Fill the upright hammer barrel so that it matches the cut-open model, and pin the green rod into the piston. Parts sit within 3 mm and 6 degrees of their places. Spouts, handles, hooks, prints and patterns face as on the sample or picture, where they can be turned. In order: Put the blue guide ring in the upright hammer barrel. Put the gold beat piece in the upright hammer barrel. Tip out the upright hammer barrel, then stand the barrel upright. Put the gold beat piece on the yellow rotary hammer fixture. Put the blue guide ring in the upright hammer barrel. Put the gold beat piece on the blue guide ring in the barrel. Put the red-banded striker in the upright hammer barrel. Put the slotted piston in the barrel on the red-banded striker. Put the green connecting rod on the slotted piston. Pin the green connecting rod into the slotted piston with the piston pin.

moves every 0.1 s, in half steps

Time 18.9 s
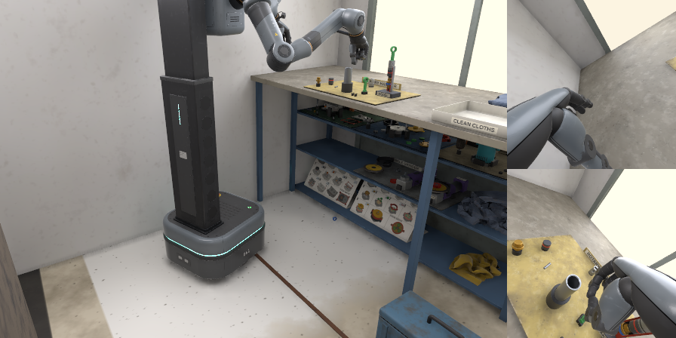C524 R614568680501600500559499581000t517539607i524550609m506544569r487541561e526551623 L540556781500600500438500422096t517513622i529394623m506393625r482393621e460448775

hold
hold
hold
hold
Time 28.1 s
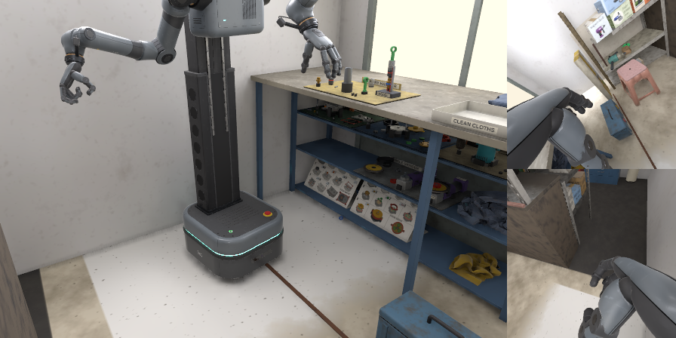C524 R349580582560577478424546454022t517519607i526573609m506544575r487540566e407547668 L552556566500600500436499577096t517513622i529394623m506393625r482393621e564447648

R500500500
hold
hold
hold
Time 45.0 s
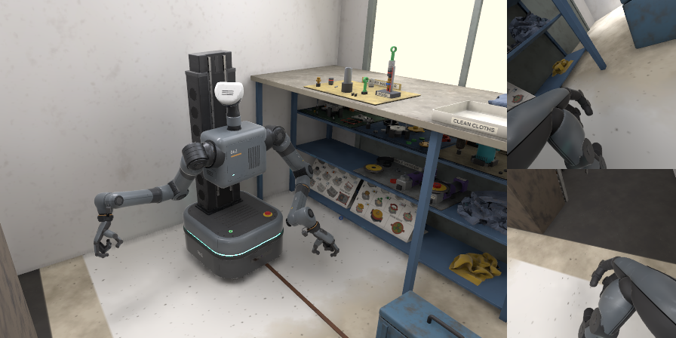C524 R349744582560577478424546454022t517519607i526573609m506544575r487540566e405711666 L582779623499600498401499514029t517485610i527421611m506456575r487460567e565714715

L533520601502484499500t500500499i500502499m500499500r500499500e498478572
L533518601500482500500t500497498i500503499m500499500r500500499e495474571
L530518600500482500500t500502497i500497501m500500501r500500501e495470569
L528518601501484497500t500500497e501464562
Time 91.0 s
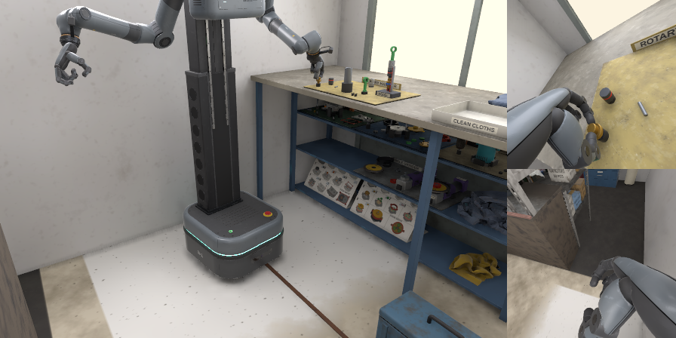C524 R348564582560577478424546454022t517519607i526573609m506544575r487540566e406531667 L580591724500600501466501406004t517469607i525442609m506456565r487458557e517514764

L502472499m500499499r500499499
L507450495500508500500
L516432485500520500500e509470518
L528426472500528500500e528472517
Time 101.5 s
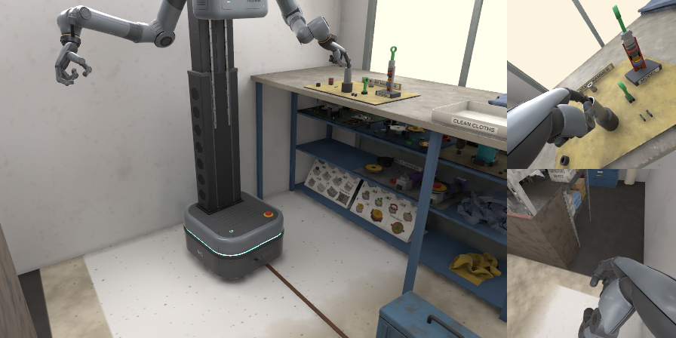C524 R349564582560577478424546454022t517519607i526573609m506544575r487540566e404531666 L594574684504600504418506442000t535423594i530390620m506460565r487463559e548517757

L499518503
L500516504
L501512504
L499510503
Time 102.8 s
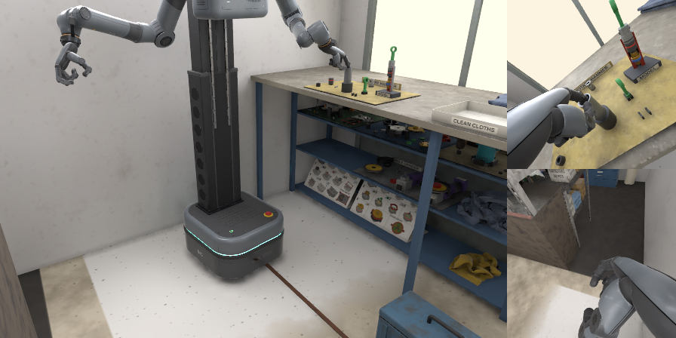C524 R349564582560577478424546454022t517519607i526573609m506544575r487540566e404531666 L595578685505600504418506442000t535423594i530390621m506460565r487463559e547518756

L499504503498500501500
L501504502497500503500
L501500502493500509500
L501496502489500515500e501494504
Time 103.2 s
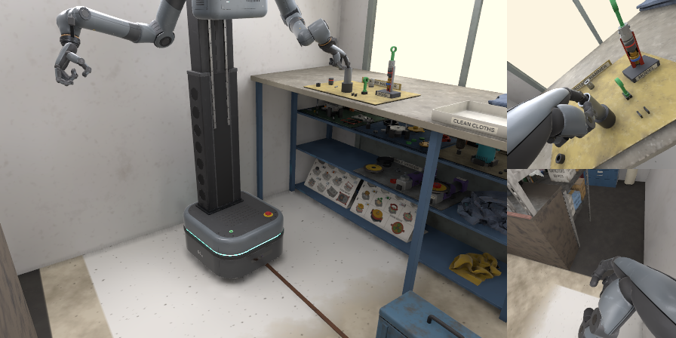C524 R348564582560577478424546454022t517519607i526573609m506544575r487540566e404531666 L594577684501600501418501442000t535423594i530389620m506460565r487463559e547518756

L501494504487500516500
L501492504485500517500
L504492505484500519500
L504492505484500519500
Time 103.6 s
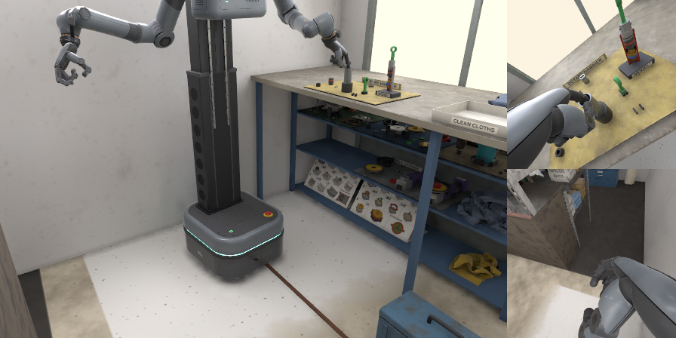C524 R348564582560577478424546454022t517519607i526573609m506544575r487540566e405531666 L594575684490599491419486443000t535423594i530388620m506460565r487463559e544515759

L503494503486500518500i500503501
L503494503488502518500
L501496504490502513500
L501502504i500505501
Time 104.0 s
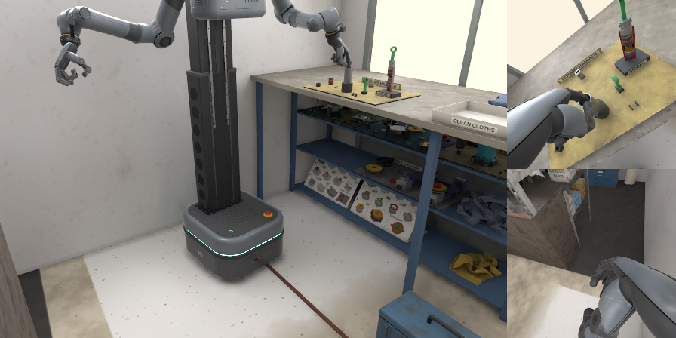C524 R348564582560577478424546454022t517519607i526573609m506544575r487540566e405531666 L594572684478596481421472446000t535423594i530388620m506460565r487463559e541515761

L501514502504500494500
L499522503512500487500
L499520503509500490500i500505502
hold
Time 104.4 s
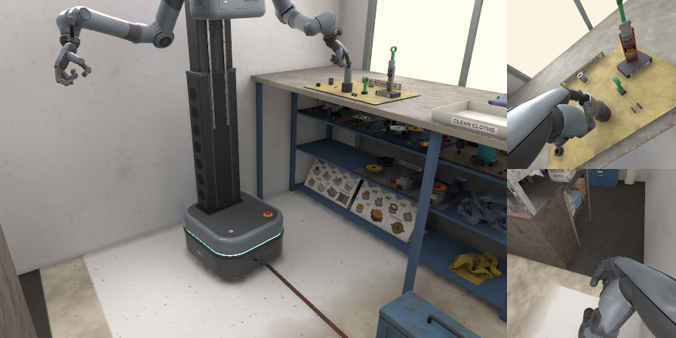C524 R348564582560577478424546454022t517519607i526573609m506544575r487540566e405531666 L594574684486598487419481444000t535423594i530389620m506460565r487463559e543515760

hold
Li499506502
R506498504
L503510503i499506503
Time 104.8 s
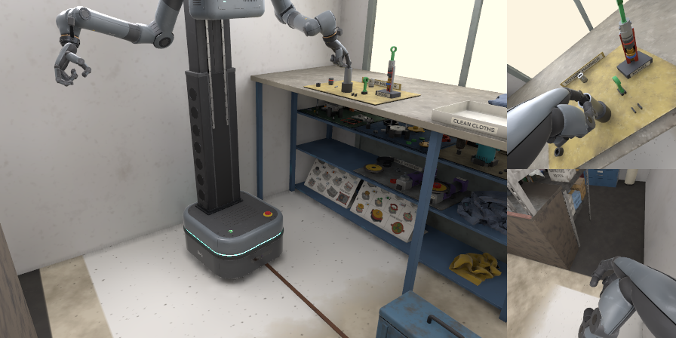C524 R348564582560577478424546454022t517519607i526573609m506544575r487540566e406531667 L594574684486598487419481444000t535423594i530390620m506460565r487463559e543516760

L501506502495500510500i499506503e504500499
L499500503491500514500
L499500503488500518500i499505502
L501500504488500518500
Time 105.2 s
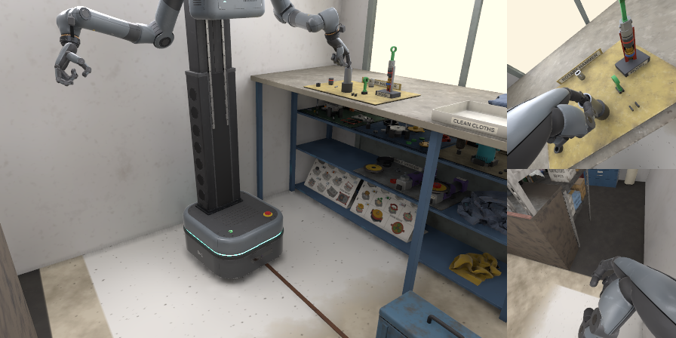C524 R348564582560577478424546454022t517519607i526573609m506544575r487540566e406531667 L594572684478596481421471446000t535423594i530389621m506460565r487463559e542515761

L501502504488500518500
L501502504488500518500
Li499505502
L498508501497500508500
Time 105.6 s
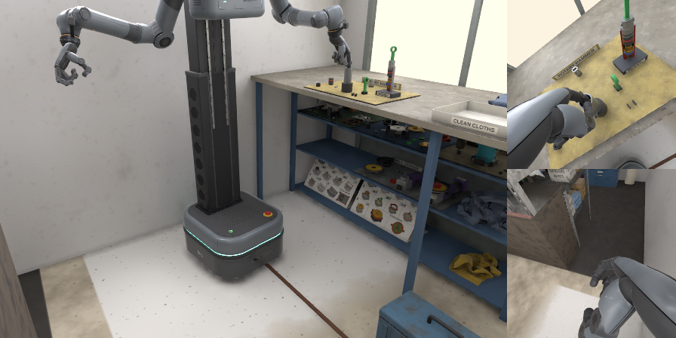C524 R348564582560577478424546454022t517519607i526573609m506544575r487540566e406531667 L594571684472593475423463448000t535423594i530388620m506460565r487463559e540515761

hold
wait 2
L497510499
L496508500i499507502
L496508500
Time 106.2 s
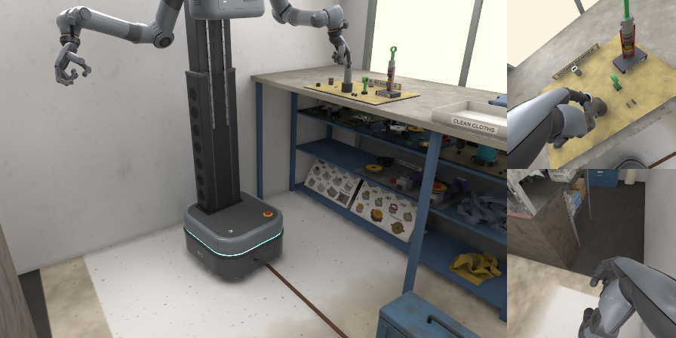C524 R348564582560577478424546454022t517519607i526573609m506544575r487540566e406531667 L594570684471592475424462448000t535423594i530388620m506460565r487463559e540515761

L497508499i499508502
L497508499i499509502
L497508499
Li499508502
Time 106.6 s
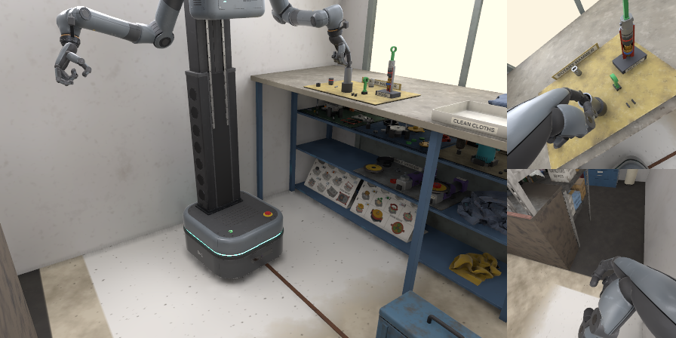C524 R348564582560577478424546454022t517519607i526573609m506544575r487540566e406531667 L594570684471592475424462448000t535423594i529392620m506460565r487463559e540515761

Li499509502
Li499508502
hold
hold
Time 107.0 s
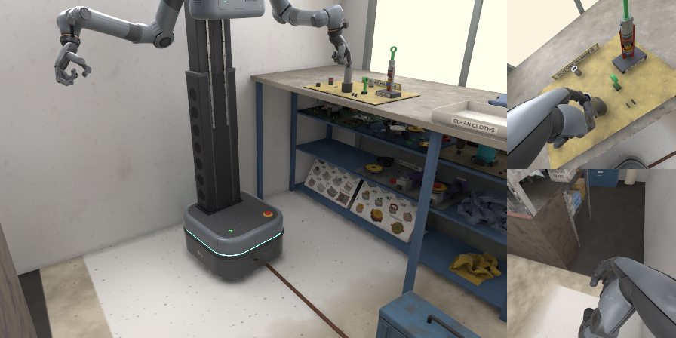C524 R348564582560577478424546454022t517519607i526573609m506544575r487540566e406531667 L594570684471592475424462448000t535423594i529394621m506460565r487463559e540515761

L498508501502500499500i499506502
L498506501503500497500i499505502
L498504501507500495500
L498502501508500493500i500504502
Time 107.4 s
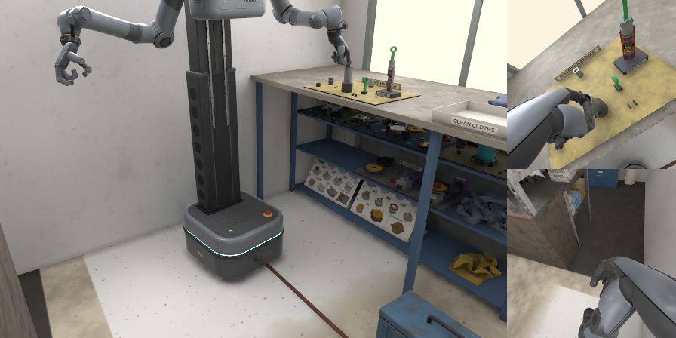C524 R348564582560577478424546454022t517519607i526573609m506544575r487540566e406531667 L594571684474594478423466446000t535423594i529395622m506460565r487463559e541515761

L498508501511500485500i500503502
L496514501514500482500i500501501e524496495
L496518501511500485500i500499500
L497520503507500491500i501496499
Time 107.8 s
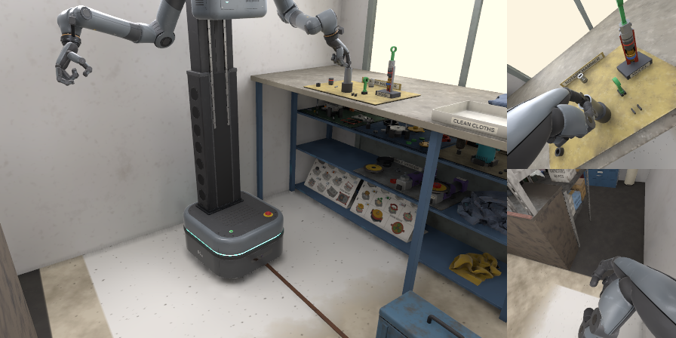C524 R349564582560577478424546454022t517519607i526573609m506544575r487540566e405531666 L595573684486598487419481444000t535423594i529396623m506460565r487463559e544514760

L495518504i501495499
L496514506501500502500i501495498
Li500499500
Li500498499
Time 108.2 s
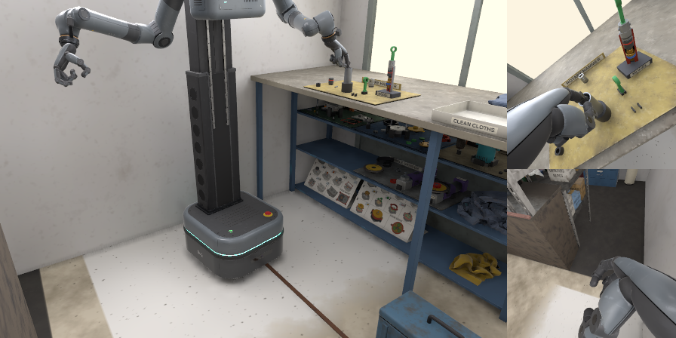C524 R347565581560577478424547454022t517519607i526573609m506544575r487540566e405531666 L593574684488599489419484444000t535423594i529391621m506460565r487463559e544514760

hold
L509510507
L510500505i500499499
L508486503
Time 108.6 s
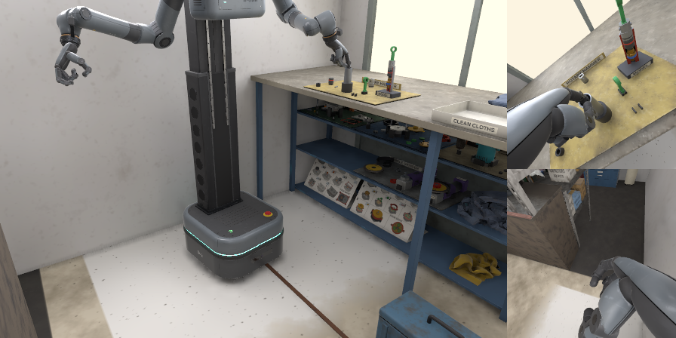C524 R349564582560577478424546454022t517519607i526573609m506544575r487540566e406531667 L594573684487598488419482444000t535423594i530390621m506460565r487463559e545515760

L503466503502500499500
L503452507503500497500
L515456527506500493500e505482509
L528470549508500493500i500501500e498472518
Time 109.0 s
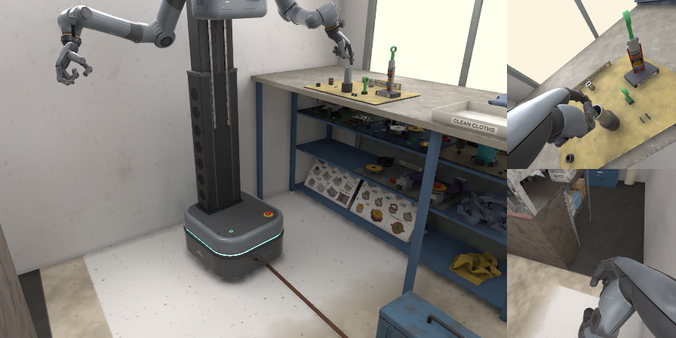C524 R349564582560577478424546454022t517519607i526573609m506544575r487540566e405531666 L598564688490599492419487443000t535423594i530389620m506460565r487463559e545512761

L541488566507500491500e487470522
L548502578507500491500e481472522
L549512582507500491500e484476519
L549518577507500491500e488482513
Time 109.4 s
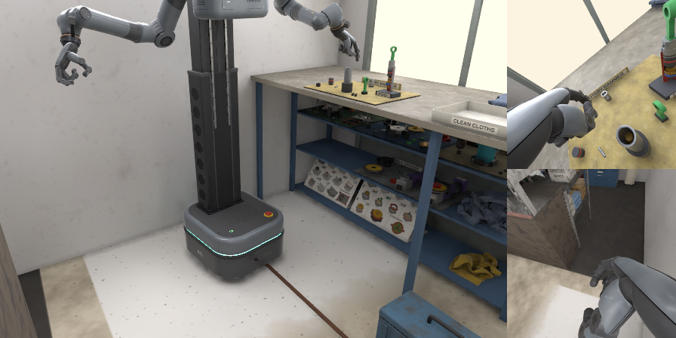C524 R349564582560577478424546454022t517519607i526573609m506544575r487540566e404531665 L608565702495600497418494443000t535423594i529390620m506460565r487463559e539505767

L548518567505500492500e495486508
L541518557505500492500e500490504
L525512536
L510506513
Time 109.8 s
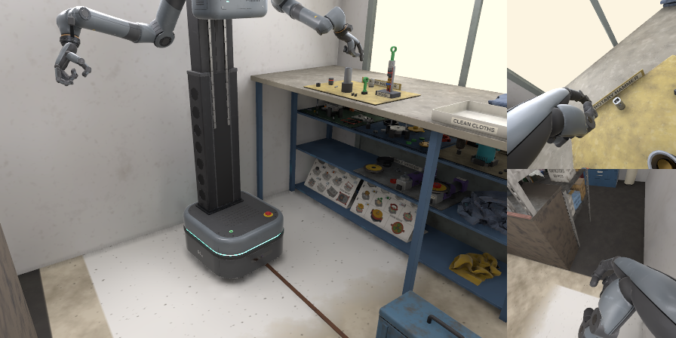C524 R348564582560577478424546454022t517519607i526573609m506544575r487540566e404531666 L616567714500600500418501443000t535423594i530390620m506460565r487463559e537502769

hold
hold
L485500484498500501500
L468496463
